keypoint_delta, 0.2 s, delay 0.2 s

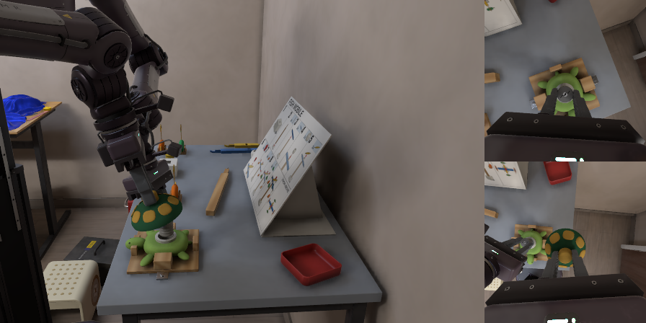R -158 311 621, 31 95 2, 26 -6 -96, 25. L -161 438 758, 34 93 -12, -34 0 -94, 30. Base. Camera 524, 1 36 93, 100 -3 0

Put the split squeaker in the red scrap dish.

R500500500506498475493501524 L563472495518494520499494463 B500500500
